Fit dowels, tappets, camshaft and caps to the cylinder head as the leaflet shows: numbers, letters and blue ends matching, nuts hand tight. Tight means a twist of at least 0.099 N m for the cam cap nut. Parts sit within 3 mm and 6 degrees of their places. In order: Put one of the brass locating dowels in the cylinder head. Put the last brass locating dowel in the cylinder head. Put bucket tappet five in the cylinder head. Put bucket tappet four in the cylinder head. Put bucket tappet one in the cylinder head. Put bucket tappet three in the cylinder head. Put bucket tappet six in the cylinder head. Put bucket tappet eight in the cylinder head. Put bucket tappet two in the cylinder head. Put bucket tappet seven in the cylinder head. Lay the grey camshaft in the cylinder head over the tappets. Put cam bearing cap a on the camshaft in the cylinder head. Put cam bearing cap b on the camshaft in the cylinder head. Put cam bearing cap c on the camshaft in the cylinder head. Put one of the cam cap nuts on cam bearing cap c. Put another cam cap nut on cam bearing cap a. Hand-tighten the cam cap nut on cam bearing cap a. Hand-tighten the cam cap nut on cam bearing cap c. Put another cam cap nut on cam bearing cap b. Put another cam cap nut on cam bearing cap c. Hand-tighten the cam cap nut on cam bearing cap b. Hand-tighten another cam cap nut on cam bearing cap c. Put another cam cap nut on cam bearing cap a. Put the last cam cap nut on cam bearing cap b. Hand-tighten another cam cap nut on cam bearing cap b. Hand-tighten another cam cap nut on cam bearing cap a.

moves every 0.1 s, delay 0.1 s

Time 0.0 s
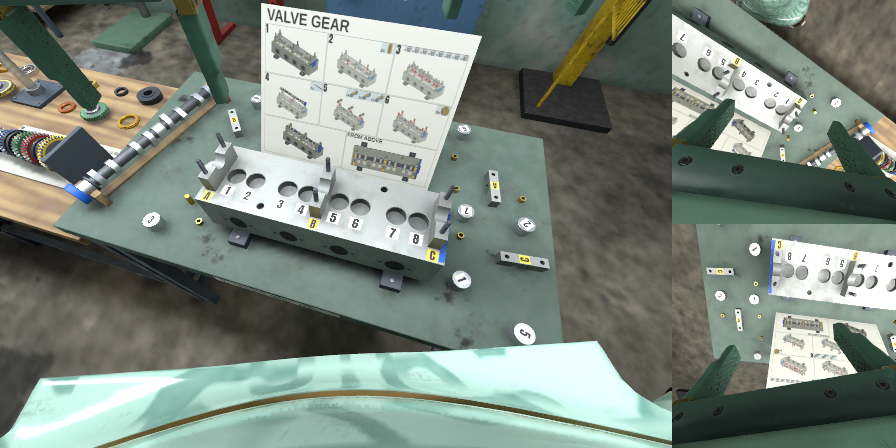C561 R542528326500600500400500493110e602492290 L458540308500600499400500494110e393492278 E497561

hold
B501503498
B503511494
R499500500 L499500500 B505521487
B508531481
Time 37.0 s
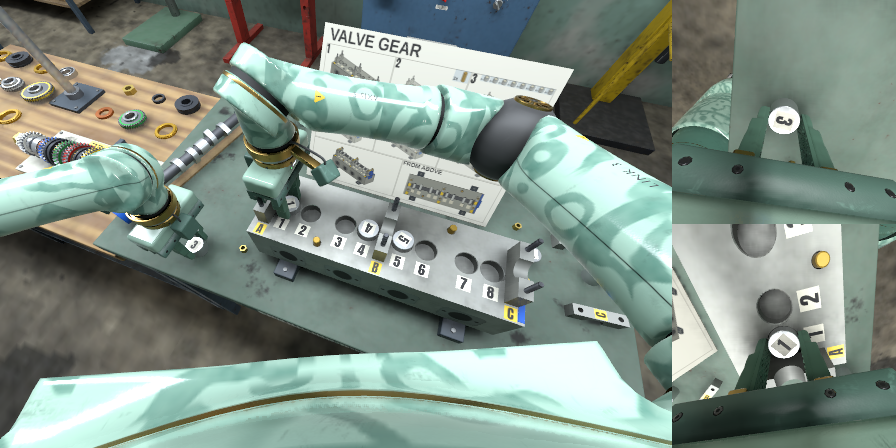C561 R480598318500600499465499406034e551555312 L430623307499600499535501594034e373552266 E497561

R501499499 L501475500
R501493499500500500500 L502461499
R502484501 L504452499
R511473504 L508448499
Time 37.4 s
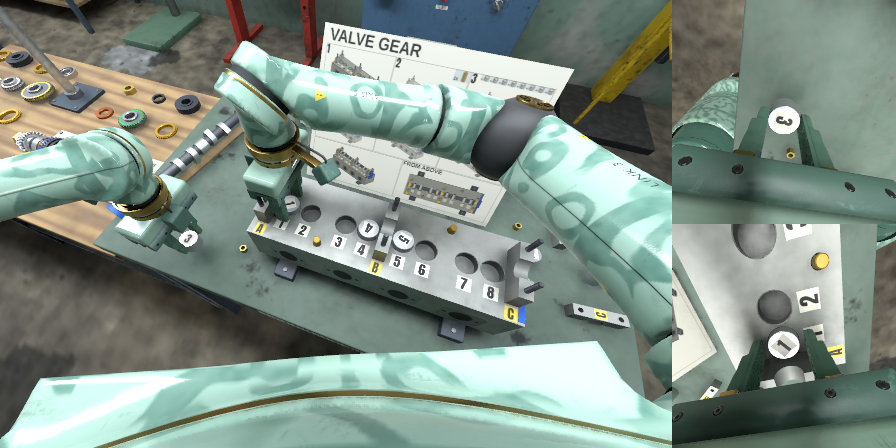C561 R480597317500600499465499406046e551554312 L430614307499600500535500594034e372548266 E497561

R522465508 L512448499
R534465512 L518450500
R540469515 L524453500
R544473516 L531457500
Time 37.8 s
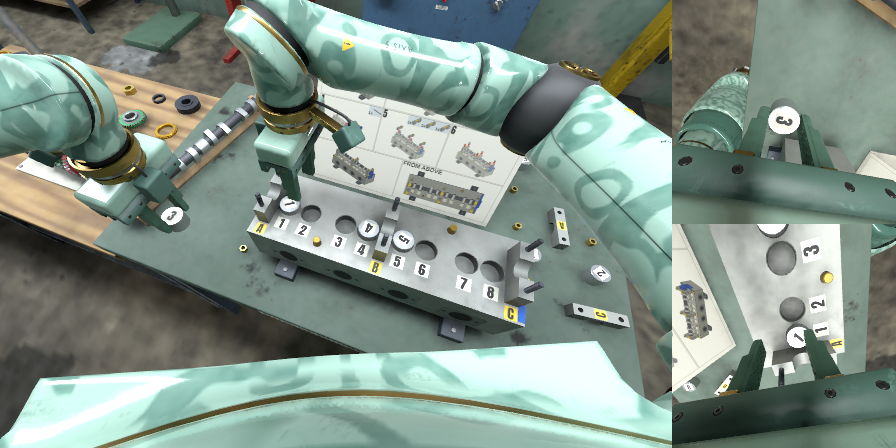C561 R488584321499600499466499406046e559546314 L435592307499600500535500594034e373538271 E497561

R546475516 L537462500500500499500
R547477516 L543470500
R548478517500500499504 L548478499
R548480518e539486490 L551487499
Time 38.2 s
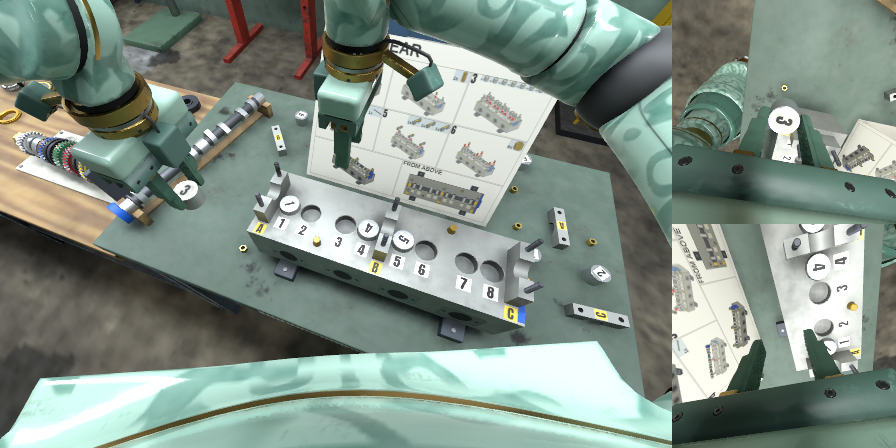C561 R507573328499600499466499406046e576538314 L450576308500600500535500594034e383527283 E497561

R548481517e537488488 L552494500
R548482517 L552501500
R549484517 L552507500
R549485518 L551513499
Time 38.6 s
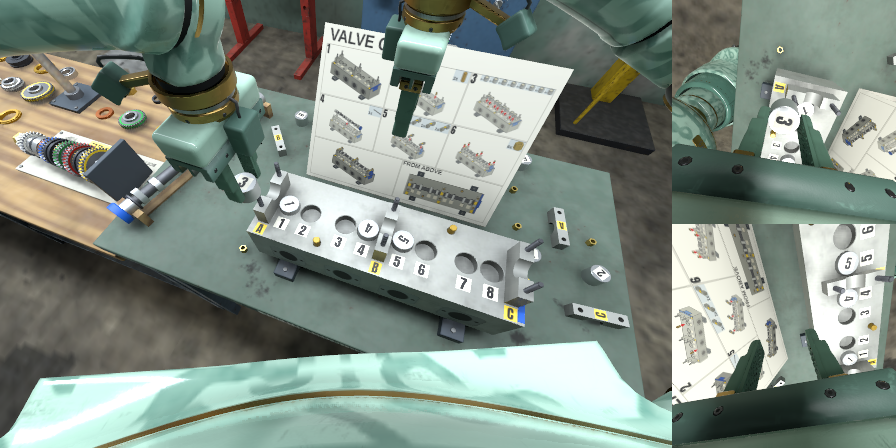C561 R528565335499600499466499406050e592532309 L472573308499600500535501594034e401522297 E497561

R549486518 L550517500500500499500
R549486517 L548522500
R550487517 L544526500
R550489517 L535528500
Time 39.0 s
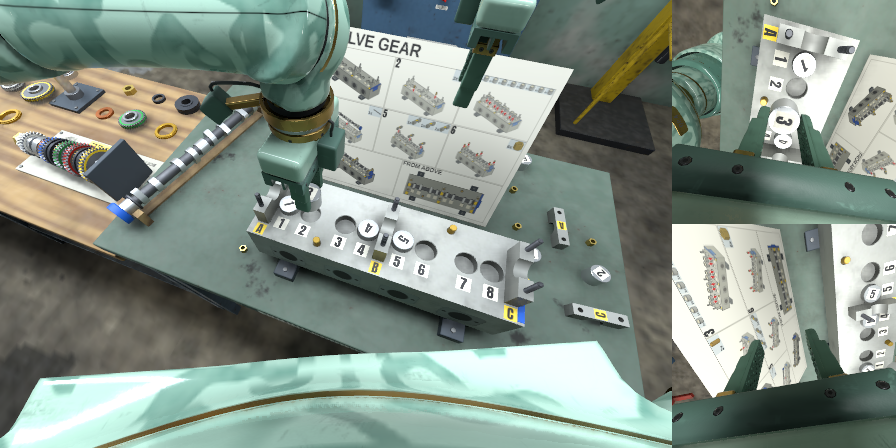C561 R549559343499600499466499406050e605526302 L493581308499600499535501594034e421525306 E497561

R550491518 L524528500
R550492518 L512518500e511519502
R550494518
R550496518 L500501500
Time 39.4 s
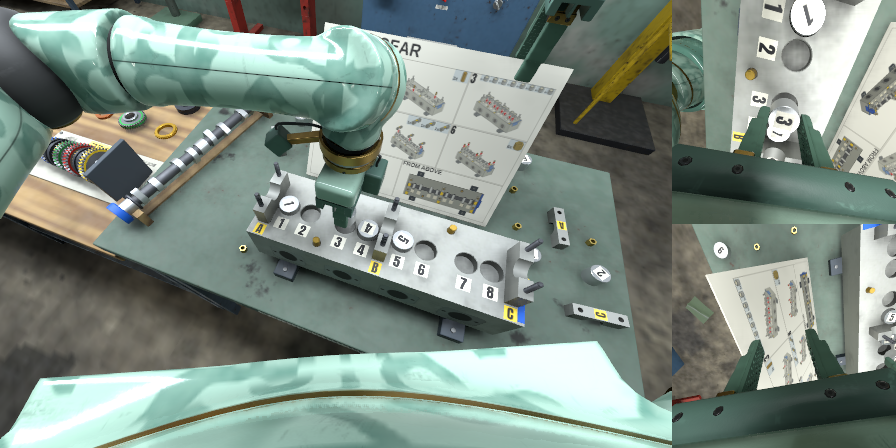C561 R571555351499600499466498406050e612521295 L504591308499600500535501594034e432533308 E497561

R550498518
R551502517
R550507518
R548515517
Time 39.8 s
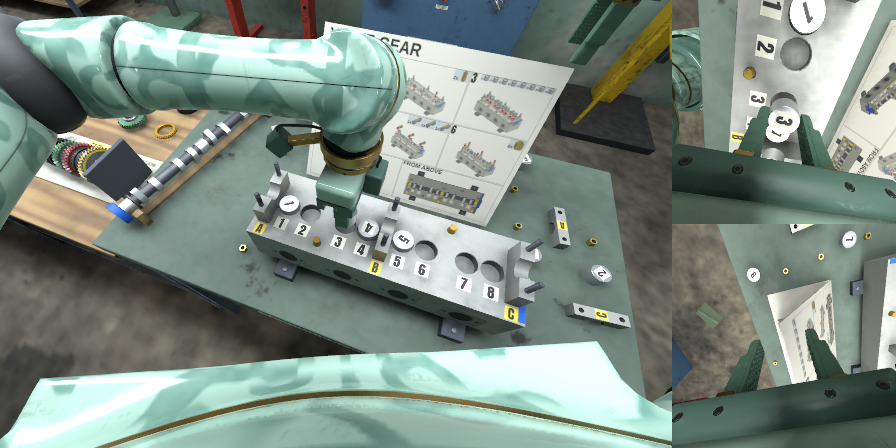C561 R593554358499600499466498406050e615519293 L504591308500600500535500594034e432533308 E497561

R543523516
R533534512
R522543508
R512550504
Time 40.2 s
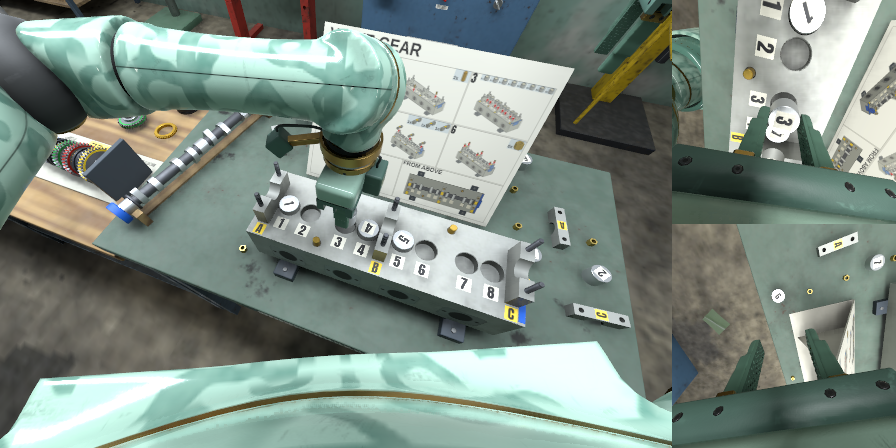C561 R611564365498600499466498406050e613523294 L504591308500600500535500594034e432533308 E497561

R503554501501500499500
R499555499
R498554499
R498554499
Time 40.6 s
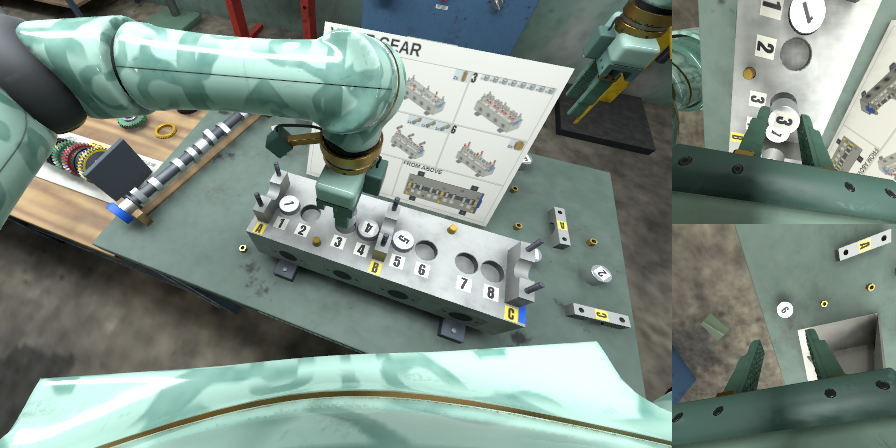C561 R614586366499600499466499406050e615534294 L504591308500600500535500594034e432533308 E497561

R498553499
R498548499
R499541499
R499524499
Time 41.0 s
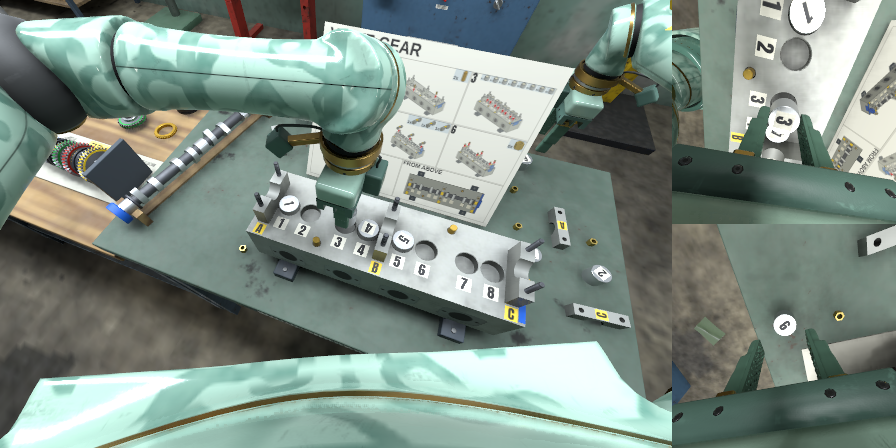C561 R614608366500600499466499406050e613545294 L504591308500600500535500594034e432533308 E497561

R500508499
hold
hold
R499505500500499500500 L500501499500499501500
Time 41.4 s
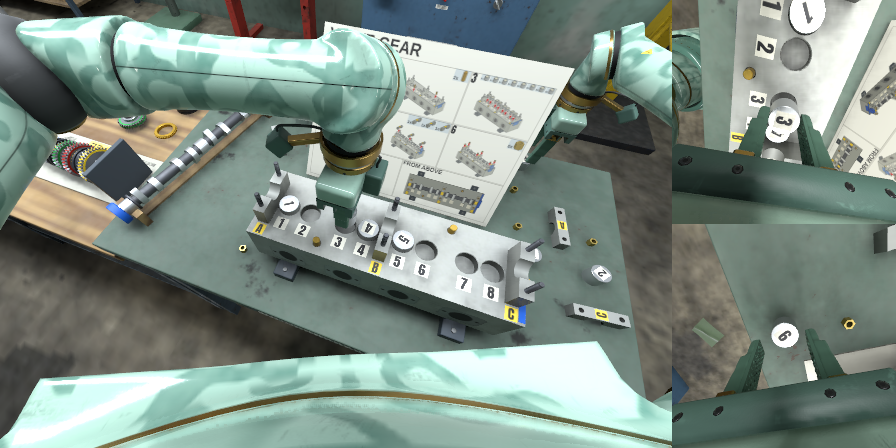C561 R614615366500600500466499406050e612548294 L504591308500600500535500594034e432533308 E497561

R498511500 L500503499
R498514499 L500507499
R499512499501500500500 L499510499
R499508499 L499510499
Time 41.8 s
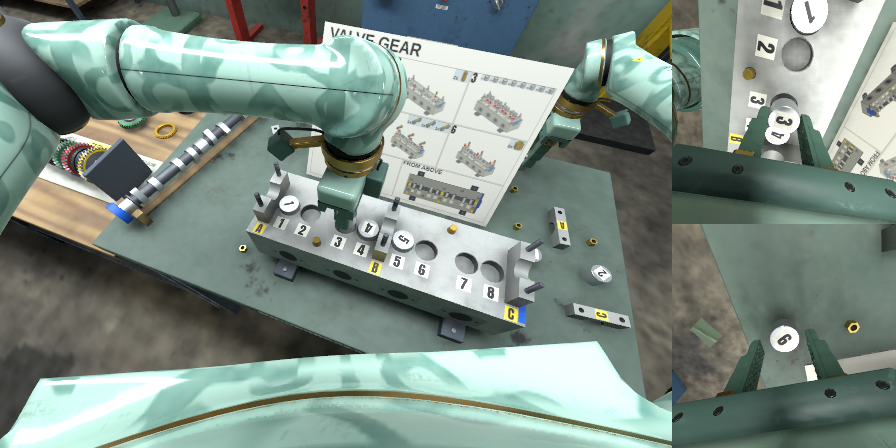C561 R613619366500600499466499406050e610550295 L504593308499600500534501594034e432534308 E497561

R500504500501500500460 L500508499
R500502500500500500460 L500510499
R500500500500500500460 L500512500
R500500499500500500490 L500508500
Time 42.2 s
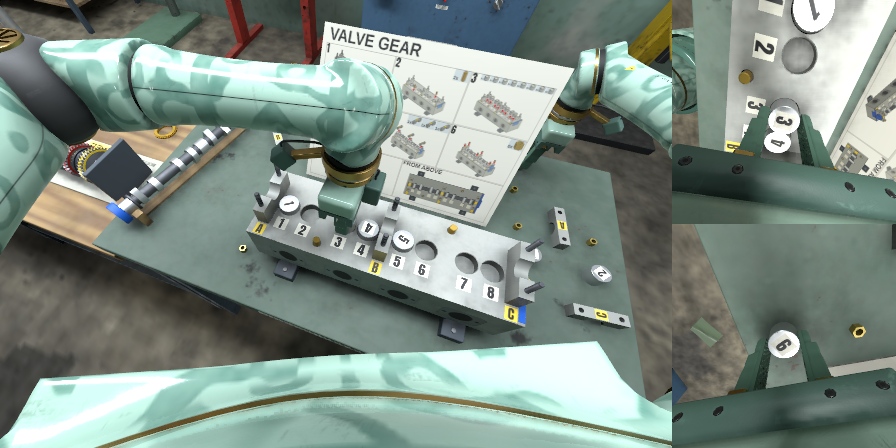C561 R613621366499600500466500406034e610551295 L504597308499600500535500594034e432537308 E497561

R500500499500500500490 L500503499
R500500499500500500490
hold
hold
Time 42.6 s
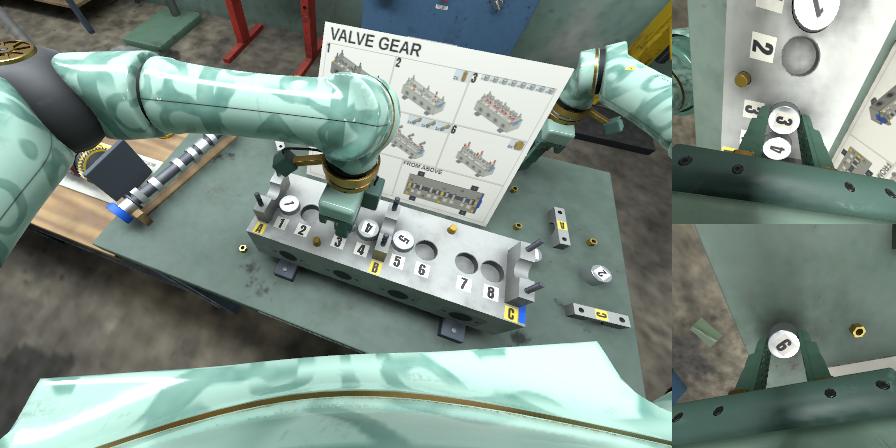C561 R613621366500600500466500406034e610551295 L504599308499600500535501594034e433539308 E497561

hold
R500486500 L499500500500500500512
R500471500 L499499500
R499456500 L500492499
R499448499 L499484499
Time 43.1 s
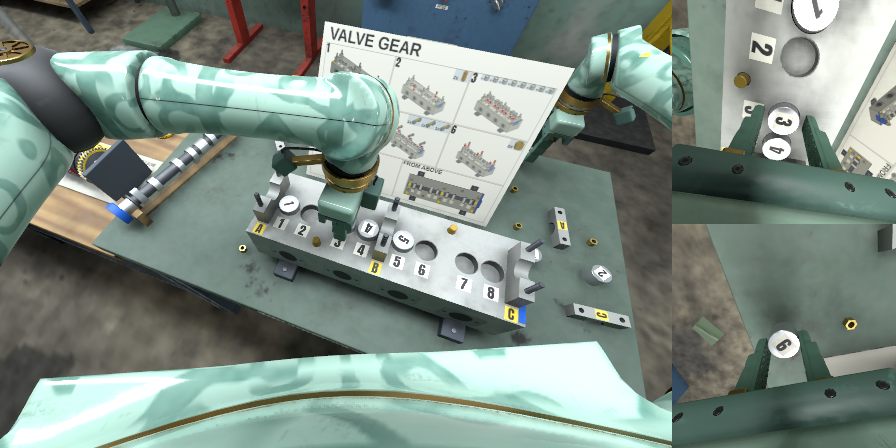C561 R613614366500600500466500406034e612548294 L504599308499600500534501594046e432539308 E497561

R500443500 L492472503500499500500
R500443499 L482463508500497500500
R496445494499499500500 L470464514500495500500
R492449486499498500500 L461471517499494500500
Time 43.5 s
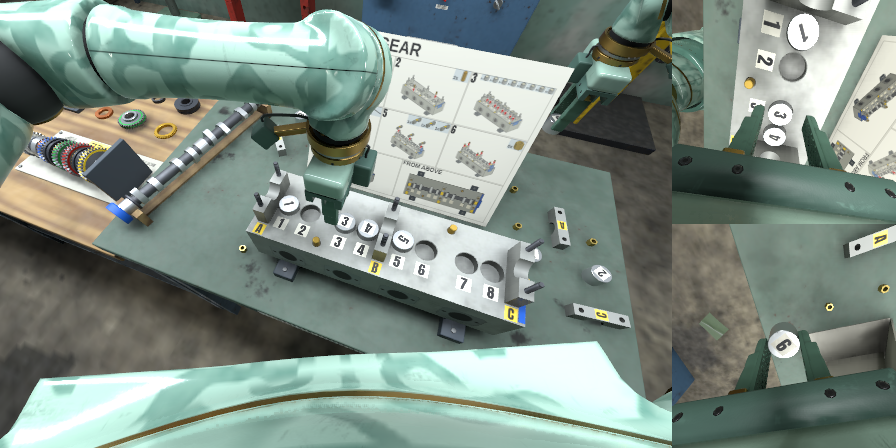C561 R613590365499600501467500406034e615538293 L499587310499600500532500595046e429530307 E497561

R485458473500496500500 L455478520499493500500e462491489
R479468462500494500500 L453484521500493501504e459494486
R474476456499492500500 L452489521500492501500e463495485
R471481455499492501500 L451491522500492501500e463497483
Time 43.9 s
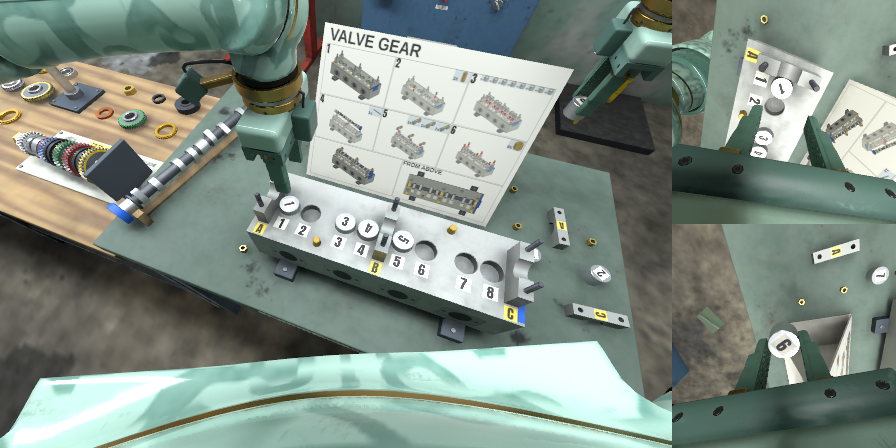C561 R606574353501600501473501404034e623530285 L480579319499600499522501598050e412525303 E497561

R467483457499492501500 L450493523500492500500
R464485458499491501500 L450495523500492500500
R461487459499491501500 L450498522500492501500
R459489461499491501500 L450499522500492501500
